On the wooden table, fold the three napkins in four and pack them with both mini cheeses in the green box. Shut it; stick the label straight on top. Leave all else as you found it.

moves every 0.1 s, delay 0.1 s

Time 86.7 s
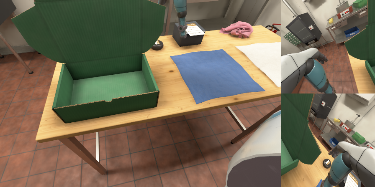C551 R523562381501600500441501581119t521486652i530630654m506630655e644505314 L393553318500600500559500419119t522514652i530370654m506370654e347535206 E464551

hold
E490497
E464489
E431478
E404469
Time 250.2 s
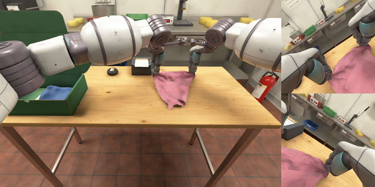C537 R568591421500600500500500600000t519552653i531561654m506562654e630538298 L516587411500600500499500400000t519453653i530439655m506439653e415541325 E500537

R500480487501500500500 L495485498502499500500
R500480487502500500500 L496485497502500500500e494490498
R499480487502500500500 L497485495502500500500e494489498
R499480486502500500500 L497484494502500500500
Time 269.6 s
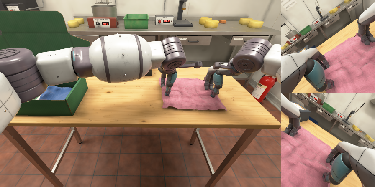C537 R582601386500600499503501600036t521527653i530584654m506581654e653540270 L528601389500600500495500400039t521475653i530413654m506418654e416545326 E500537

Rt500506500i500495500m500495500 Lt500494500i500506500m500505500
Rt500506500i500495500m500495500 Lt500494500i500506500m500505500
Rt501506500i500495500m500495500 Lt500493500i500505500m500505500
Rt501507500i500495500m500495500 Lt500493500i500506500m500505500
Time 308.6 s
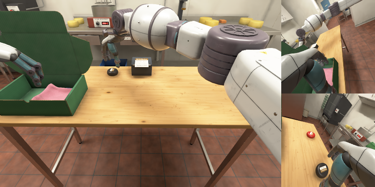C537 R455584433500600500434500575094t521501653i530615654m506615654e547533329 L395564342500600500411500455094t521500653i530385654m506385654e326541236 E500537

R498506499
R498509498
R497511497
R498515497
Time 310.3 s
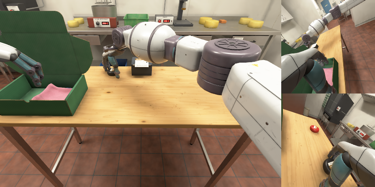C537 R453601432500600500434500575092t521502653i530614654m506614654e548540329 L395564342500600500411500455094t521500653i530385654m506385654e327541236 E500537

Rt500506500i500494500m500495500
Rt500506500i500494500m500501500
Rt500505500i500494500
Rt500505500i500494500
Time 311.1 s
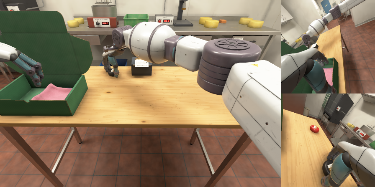C537 R453601432500600500434500575071t521515653i530600654m506613654e548540329 L395564342500600500411500455094t521500653i530385654m506385654e327541236 E500537

Rt500504500i500495500
Rt500503500i500495500
Rt500499500i500499500
Rt500503500i500498500m500498500
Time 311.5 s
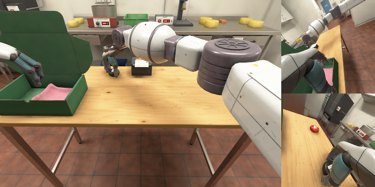C537 R453601432500600500434500575067t521517653i530596654m506613654e548540329 L395564342500600500411500455094t521500653i530385654m506385654e327541236 E500537

Rt501507500i500497500m500497500
Rt501509500i500495500m500497500
hold
Rt500508499i500493499m500496500
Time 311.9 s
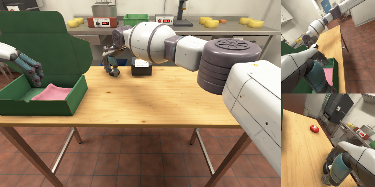C537 R453601432500600500434500575062t522520653i530595655m506610654e548540329 L395564342500600500411500455094t521500653i530385654m506385654e327541236 E500537

Ri500492499
Rm500496500
Rt501508499i500492499
Ri499491499m500498500
hold
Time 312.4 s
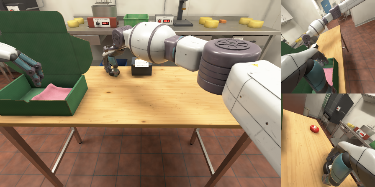C537 R453601432500600500434500575059t521521653i530595655m506606655e548540329 L395564342500600500411500455094t521500653i530385654m506385654e327541236 E500537

hold
hold
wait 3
Rt501505500i500496500
Rt500501500i500499500
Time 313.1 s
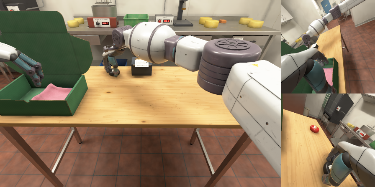C537 R454601432500600500434500575058t521521653i530594655m506605655e548540329 L395564342500600500411500455094t521500653i530385654m506385654e327541236 E500537

Rt500499500i500501500m500501500
Rt500499500
Rt500499500i500501500m500502500
Rt500499500i500501500m500502500
Rt500494500i500505500m500505500
Rt500490500i500512500m500508500
Rt500490500
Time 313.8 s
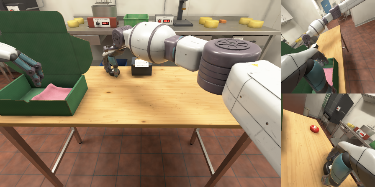C537 R454601432500600500434500575067t521516653i530599655m506609655e548540329 L395564342500600500411500455094t521500653i530385654m506385654e327541236 E500537

Rm500503500
Rm500499500
Rm500498500
Rm500497500
Rm500497500
R502500502m500497500
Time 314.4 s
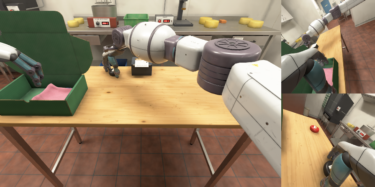C537 R453601432500600500434500575082t521508653i530608655m506612655e548540329 L395564342500600500411500455094t521500653i530385654m506385654e327541236 E500537

R504500504m500497500
R505500506
R505500506
R504500505
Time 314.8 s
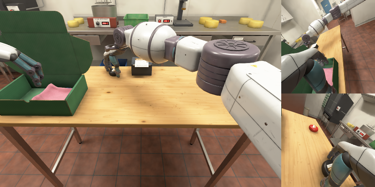C537 R455601434500600500434500575080t521508653i530608655m506608655e547541329 L395564342500600500411500455094t521500653i530385654m506385654e327541236 E500537

hold
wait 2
Rt500503500i500498500m500496500
Rt500505500i500496500m500495500
Rm500495500
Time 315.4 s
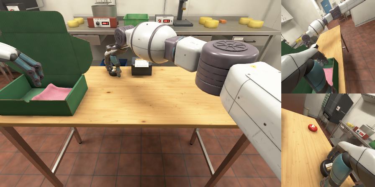C537 R456601434500600500434500575077t521509653i530607655m506606655e547541329 L395564342500600500411500455094t521500653i530385654m506385654e327541236 E500537

Rt500504500i500496500m500495500
Rt500504500i500496500m500495500
Rt500504500i500496500m500495500
Rt500504500i500496500m500495500
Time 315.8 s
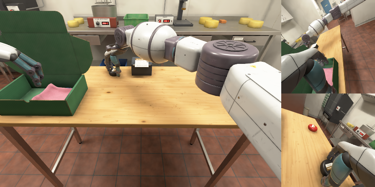C537 R456601434500600500434500575068t521514653i530603655m506601655e547541329 L395564342500600500411500455094t521500653i530385654m506385654e327541236 E500537

Rt500499500i500495500m500500499
Ri500495500m500501500
Rt500503500i500499500m500499500
Rt501509500i500498500m500497500
Rt501512499i500497499m500495499
Ri500495499m500496499
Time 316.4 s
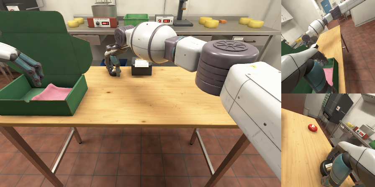C537 R456601434500600500434500575065t521514653i530599655m506599655e547541329 L395564342500600500411500455094t521500653i530385654m506385654e327541236 E500537

Ri500494499m500495499
hold
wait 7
R500495500
R500489500
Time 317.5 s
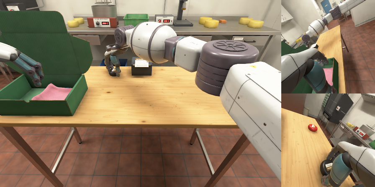C537 R456601434500600500434500575063t522515653i530599654m506598654e547541329 L395564342500600500411500455094t521500653i530385654m506385654e327541236 E500537

R501483499
R503480498
R505477498
R506475497
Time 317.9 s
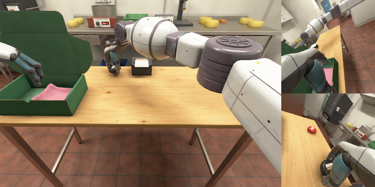C537 R456595434500600500434500575063t522515653i530599654m506598654e548538329 L395564342500600500411500455094t521500653i530385654m506385654e327541236 E500537

R510473494e515482499
R515472490500501500500e524480498
R521469483e535478496 L500499500500499500500
R527470476499501500500
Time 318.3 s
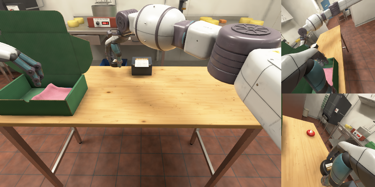C537 R462582431500600501435499576063t522515653i530599654m506598654e559529328 L395564342500600500411500455094t521500653i530385654m506385654e327541236 E500537

R531472472 L501499500500500500500
R532478470499501500500
R531486471499502500500
R529491471499503500500t499510500e541487487
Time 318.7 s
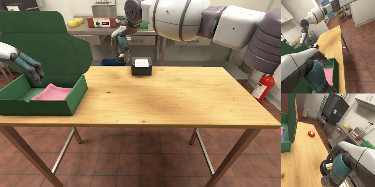C537 R473572421500600501436499577063t522515653i530599654m506598654e575524325 L395564342500600500411500455094t521500653i530385654m506385654e326541236 E500537

R528494471499504500500
R528494471499504500500
R529495471499504500500
R529496470499505500500e535490482
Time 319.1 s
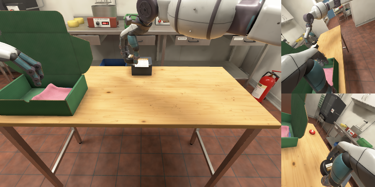C537 R485569408500600501440499580063t521515654i530599654m506598654e593519319 L395564342500600500411500455094t521500653i530385654m506385654e327541236 E500537

R528496469499505500500
R528495468499505500500
R529496468499505499500
R529496467499504499500
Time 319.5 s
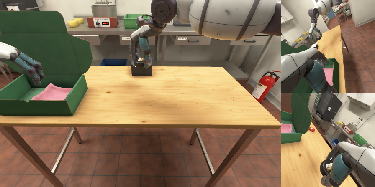C537 R499567393499600501447499585063t521515654i530599654m506598654e612516308 L395564342500600500411500455094t521500653i530385654m506385654e327541236 E500537

R529497467499504500500e532495476
R529498466499505500500e531496475
R529497465499505500500e530497474
R529498464498505499500e530499473
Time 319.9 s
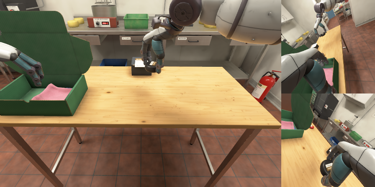C537 R511565378500600501453499588063t521515654i530599654m506598654e626515297 L395564342500600500411500455094t521500653i530385654m506385654e326541236 E500537

R529497463499504499500e529500472 L500500500
R529499463499504500500e529502470
R527499466499504500500e526501471
R525500468499504499500
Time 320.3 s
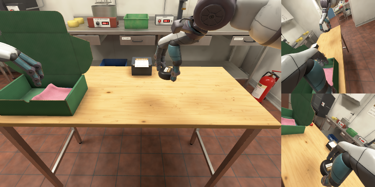C537 R522565365500600501458499591063t521515654i530599654m506598654e636515287 L395564342500600500411500455094t521500653i530385654m506385654e327541236 E500537

R521498471499504499500t501510499
R519499474499503500500
R516499478499502500500
R514500482499502500500
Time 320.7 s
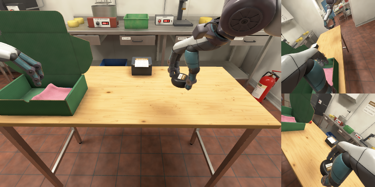C537 R532564352500600501463499593063t521515653i530599654m506598654e646517276 L395564342500600500411500455094t521500653i530385654m506385654e327541236 E500537

R511500486
R508500489499501500500
R504500494
Re500496498
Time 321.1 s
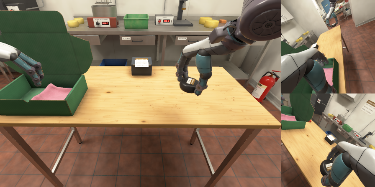C537 R537564345499600500465500594063t521515653i530599654m506598654e650519270 L395564342500600500411500455094t521500653i530385654m506385654e326541236 E500537

hold
hold
hold
B500502500
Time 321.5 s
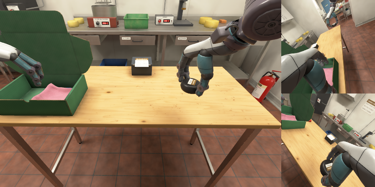C537 R537564345500600500465500594063t521515653i530599654m506598654e650518269 L395564342500600500411500455094t521500653i530385654m506385654e327541236 E500537

B500505500
B500508500
B500512500
B500516500
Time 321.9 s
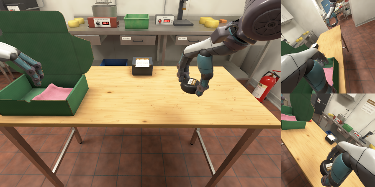C537 R537564345500600500465500594063t521515653i530599654m506598654e649518269 L395564342500600500411500455094t521500653i530385654m506385654e326541236 E500537

B500519500
B500522499
B500525499
B500527500
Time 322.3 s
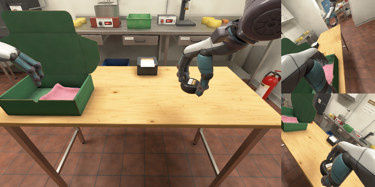C537 R537564345500600500465500594063t521515653i530599654m506598654e650518269 L395564342500600500411500455094t521500653i530385654m506385654e326541236 E500537

B499530500
B499532500
B500534499
B500536499
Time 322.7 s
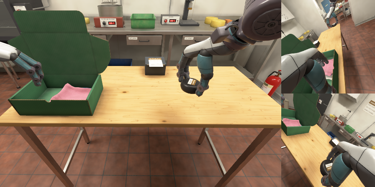C537 R537564345500600500465500594063t521515653i530599654m506598654e648518269 L395564342500600500411500455094t521500653i530385654m506385654e325541236 E500537

B500537499
B500538500
B500539500
B499540500
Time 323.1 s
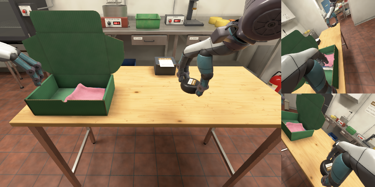C537 R537564345500600500465500594063t521515653i530599654m506598654e648518269 L395564342500600500411500455094t521500653i530385654m506385654e324541236 E500537

B499540499
B500539499
B500538500
B500538500
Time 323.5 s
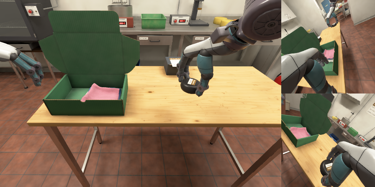C537 R537564345500600500465500594063t521515653i530599654m506598654e650518270 L395564342500600500411500455094t521500653i530385654m506385654e327541236 E500537

B500537499
B500535499
B500533500
B499532500
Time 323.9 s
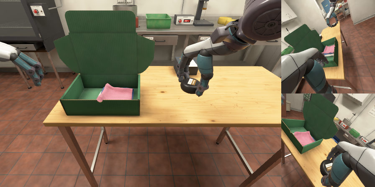C537 R537564345500600500465500594063t521515653i530599654m506598654e651518269 L395564342500600500411500455094t521500653i530385654m506385654e327541236 E500537

B499529500
B500527500
B500524500
B500521499
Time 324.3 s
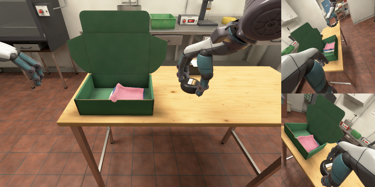C537 R537564345500600500465500594063t521515653i530599654m506598654e649518269 L395564342500600500411500455094t521500653i530385654m506385654e326541236 E500537

B500517499
B500514500
B500511500
B500508500
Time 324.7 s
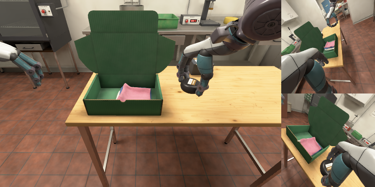C537 R537564345500600500465500594063t521515653i530599654m506598654e650518269 L395564342500600500411500455094t521500653i530385654m506385654e327541236 E500537

hold
B500502500
B501503498
B501506496
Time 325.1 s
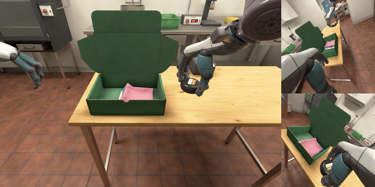C537 R537564345500600500465500594063t521515653i530599654m506598654e650518269 L395564342500600500411500455094t521500653i530385654m506385654e326541236 E500537

B502509494
B503513492
B503516490
B504519488
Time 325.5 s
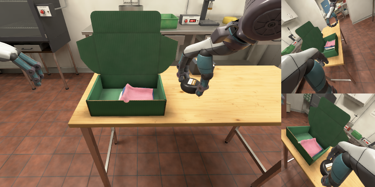C537 R537564345500600500465500594063t521515653i530599654m506598654e650518269 L395564342500600500411500455094t521500653i530385654m506385654e326541236 E500537

B505522487
B506525485
B506527484
B506529482
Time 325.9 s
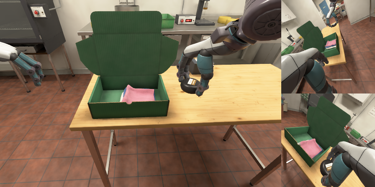C537 R537564345500600500465500594063t521515653i530599654m506598654e650518269 L395564342500600500411500455094t521500653i530385654m506385654e326541236 E500537

B507531480
B508533479
B508535478
B508536478
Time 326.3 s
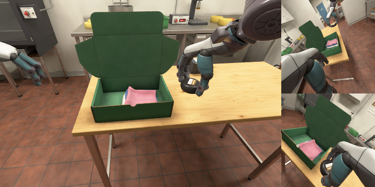C537 R537564345500600500465500594063t521515653i530599654m506598654e650518270 L395564342500600500411500455094t521500653i530385654m506385654e326541236 E500537

B508537477
B509538476
B509539475
B509540475
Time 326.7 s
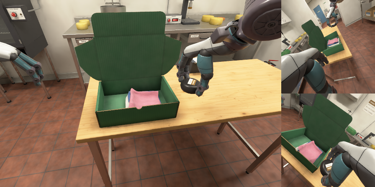C537 R537564345500600500465500594063t521515653i530599654m506598654e650518270 L395564342500600500411500455094t521500653i530385654m506385654e326541236 E500537

B509540476
B509540476
B509539476
B509538476
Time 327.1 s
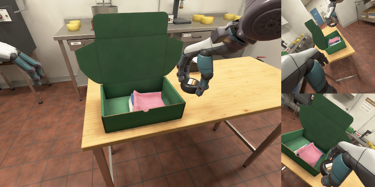C537 R537564345500600500465500594063t521515653i530599654m506598654e650518269 L395564342500600500411500455094t521500653i530385654m506385654e327541236 E500537

B509537476
B508536477
B508535478
B508533480
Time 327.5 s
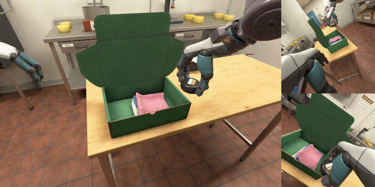C537 R537564345500600500465500594063t521515653i530599654m506598654e650518269 L395564342500600500411500455094t521500653i530385654m506385654e327541236 E500537

B507531481
B506529482
B506527483
B505524485
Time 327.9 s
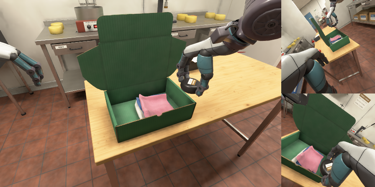C537 R537564345500600500465500594063t521515653i530599654m506598654e650518269 L395564342500600500411500455094t521500653i530385654m506385654e327541236 E500537

B505521487
B504518489
B503515490
B503512492
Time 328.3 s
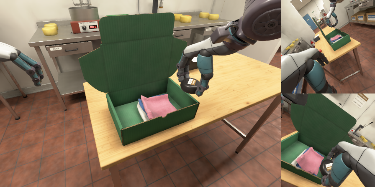C537 R537564345500600500465500594063t521515653i530599654m506598654e650518269 L395564342500600500411500455094t521500653i530385654m506385654e326541237 E500537

B502509494
B501506497
hold
hold
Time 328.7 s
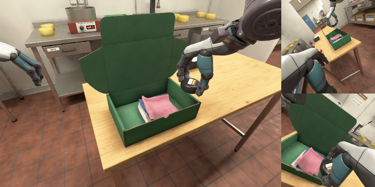C537 R537564345500600500465500594063t521515653i530599654m506598654e650518269 L395564342500600500411500455094t521500653i530385654m506385654e327541236 E500537

hold
hold
hold
hold
